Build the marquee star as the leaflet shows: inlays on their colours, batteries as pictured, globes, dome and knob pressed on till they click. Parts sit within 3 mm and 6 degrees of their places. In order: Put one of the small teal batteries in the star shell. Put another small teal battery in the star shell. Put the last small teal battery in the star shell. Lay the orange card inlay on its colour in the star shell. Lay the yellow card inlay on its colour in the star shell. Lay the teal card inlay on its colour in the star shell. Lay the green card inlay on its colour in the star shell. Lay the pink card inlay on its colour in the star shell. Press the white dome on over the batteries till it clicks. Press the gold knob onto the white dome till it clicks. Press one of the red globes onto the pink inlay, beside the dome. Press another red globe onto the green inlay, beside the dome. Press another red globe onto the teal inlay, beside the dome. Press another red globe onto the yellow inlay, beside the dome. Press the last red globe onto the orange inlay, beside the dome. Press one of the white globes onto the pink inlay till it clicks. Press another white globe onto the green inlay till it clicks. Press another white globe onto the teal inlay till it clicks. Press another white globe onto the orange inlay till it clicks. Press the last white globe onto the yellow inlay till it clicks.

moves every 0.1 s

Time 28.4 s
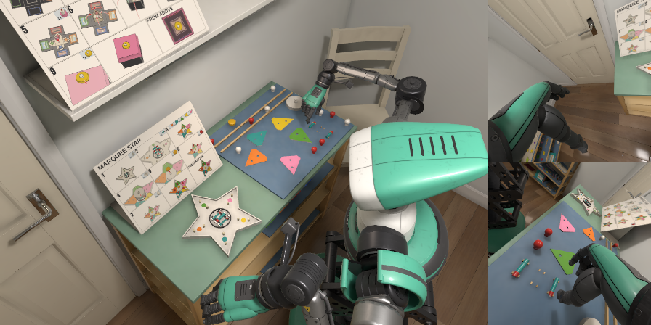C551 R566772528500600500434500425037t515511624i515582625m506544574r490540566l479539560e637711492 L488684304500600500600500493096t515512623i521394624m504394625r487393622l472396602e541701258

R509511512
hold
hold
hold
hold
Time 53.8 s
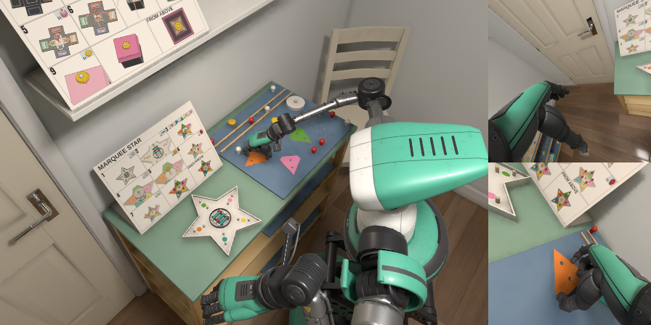C551 R504785484502600500403502523044t515507619i515587620m506544574r490540566l479539560e608719502 L488684304500600500600500493096t515512623i521394624m504394625r487393622l472396602e541701258

Rt500505492
Rt500504493
Rt500502502i501496500r500500499l500500499
Rt500505504i501491500m500500497r500500497l500500498
Rl501500497
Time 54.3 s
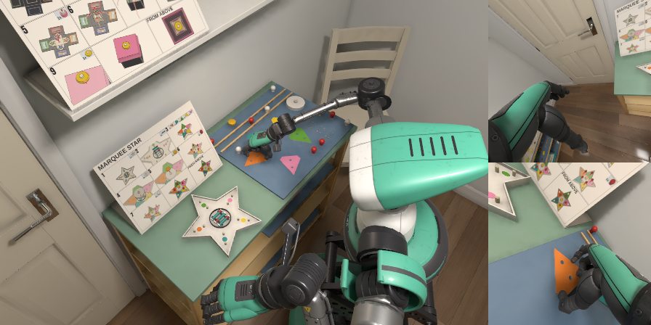C551 R504785484501600500403501523041t515509617i515587619m506544573r490540564l479539558e608719502 L488684304500600500600500493096t515512623i521394624m504394625r487393622l472396602e541701258

Rt500506499i501491498m500500497r500500497
Rm500500497r500500497l501501497
Rm500500497r500500497
Rm500500497r500500497l500500498
Rm500500497r500500497l500500498
R500501500
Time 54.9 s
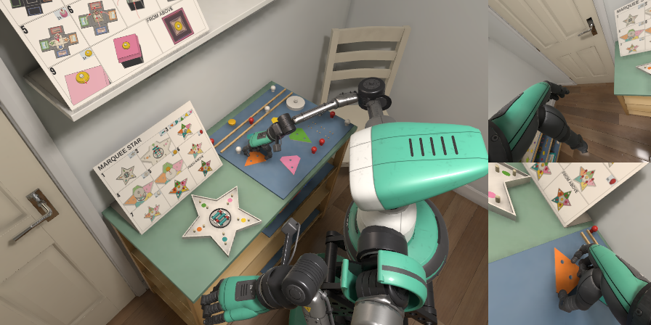C551 R504786484502600500403502523039t515511616i515586617m506544568r490540560l479540555e608719502 L488684304500600500600500493096t515512623i521394624m504394625r487393622l472396602e541701258

R500497500m500500497r500501498l500501498
R500492500
R500487500
R499481498i500493500m500501499r499502499l500501500
R496475493500501500500
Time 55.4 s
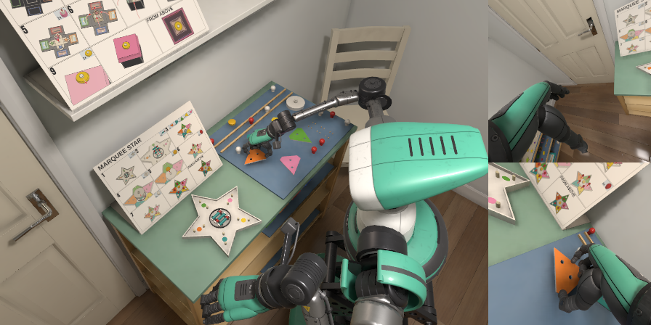C551 R504781484502600499403502523040t515510616i515586618m506544564r490542557l479541552e608719502 L488684304500600500600500493096t515512623i521394624m504394625r487393622l472396602e541701258

R490477484501502500500
R483487473501502499500
R477495464501503499500e461505501
R473498457502503499500e451504498
R471499453502504499500e444505493
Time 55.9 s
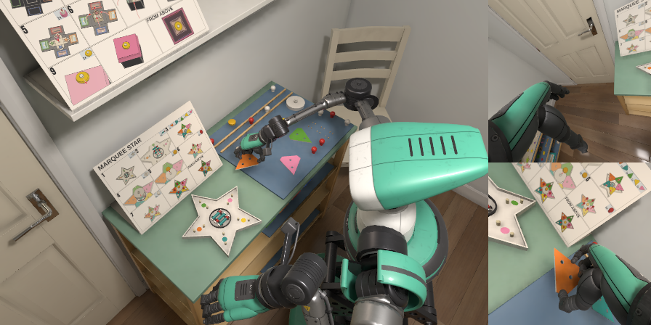C551 R495774468503600501404503527040t515510616i515586618m506545564r490543557l478541552e592720502 L488684304500600500600500493096t515512623i521394624m504394625r487393622l472396602e540701258

R471501452502504499500e443506488
R471500453502504500500e444506483
R471500453502503500500e445505478
R471500452502503500500e446504473
R471499452502504500500
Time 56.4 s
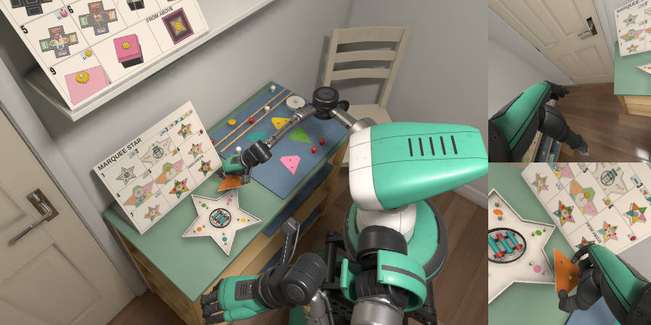C551 R480774446505600504406503533040t515510616i515586618m506545564r490543557l478541552e562723492 L488684304500600500600500493096t515512623i521394624m504394625r487393622l472396602e540701258

R472500453501504500500
R472500453501504500500
R471500453502504500500e459500456
R471499452502503500500e462498452
R472501454502503500500e468499451
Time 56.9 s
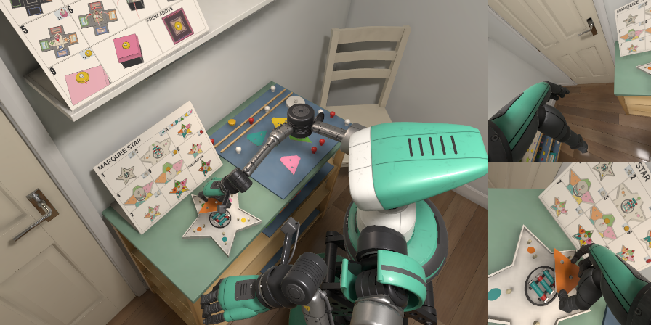C551 R465774420506600507409503541040t515510616i515586618m506545564r490543557l478541552e539724470 L488684304500600500600500493096t515512623i521394624m504394625r487393622l472396602e540701258

R474505458502503500500e474502451
R479509467501503501500e482503460
R487513478
R493511489
R497505496
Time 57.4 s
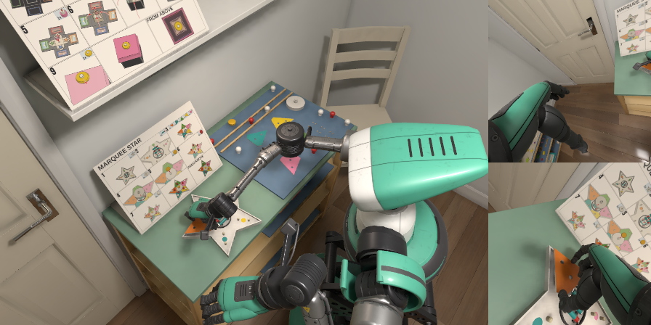C551 R453779402507599508411502545040t515510616i515586618m506545564r490543557l478541552e530726451 L487684304500600500600500493096t515512623i521394624m504394625r487393622l472396602e540701258

hold
hold
hold
R501501501497501503500
R502503501494501505500
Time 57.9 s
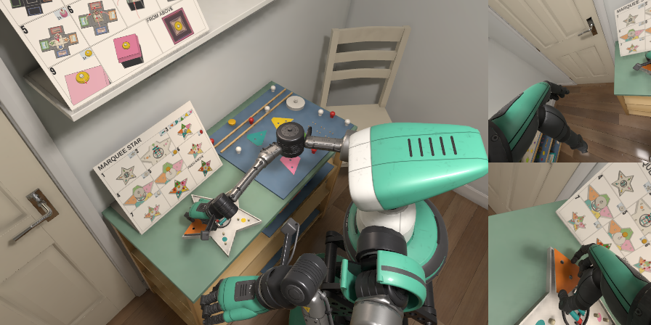C551 R453779402505600507411501545040t515510616i515586618m506545564r490543557l478541552e530726452 L487684304500600500600500493096t515512623i521394624m504394625r487393622l472396602e540701258

R502504502492500506500
R502504502493500506500
R501506501495501504500t498504499i501493499
R500508500498500501500
R500509500
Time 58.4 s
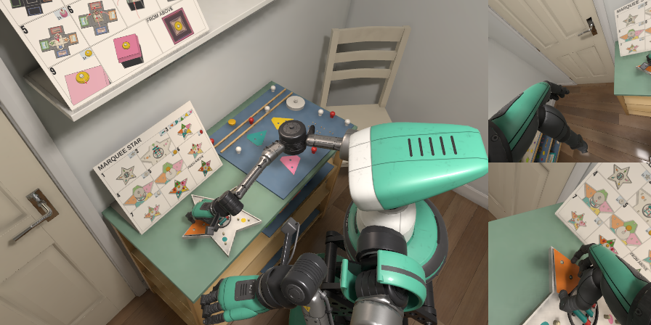C551 R453783402497600497411499545040t514511616i515586618m506545564r490543557l478541552e533730458 L488684304500600500600500493096t515512623i521394624m504394625r487393622l472396602e540701258

R500507500
hold
hold
Rt501505500
hold
Rt500504500i500495500
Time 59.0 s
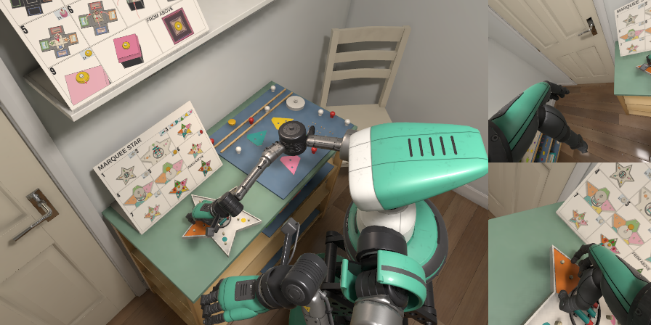C551 R453784402497600497411498545040t515510616i515586617m506545564r490543557l478541552e533731458 L488684304500600500600500493096t515512623i521394624m504394625r487393622l472396602e540701258

Rt499502500i500499500
Rt499500501i500501501
R500499500t499499502i500502502
R500497500i500502503
R501492501t500499502
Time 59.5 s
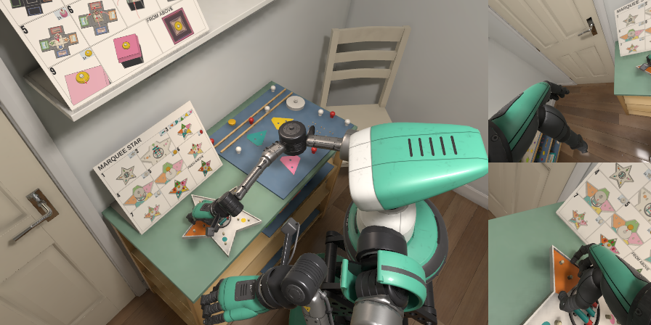C551 R454784402497600497411499545041t514509618i515586619m506545564r490543557l478541552e533730458 L488684304500600500600500493096t515512623i521394624m504394625r487393622l472396602e540701258

R502485504i500502501
R507476512500501500500t501499501m500499503r500500502l500500502e504487513
R513470522m500499505r500498503l500499504
R519475535500501499500t501499500i500499500m500500506r500499503
R525485544500502499500m500500506r500497504l501498503
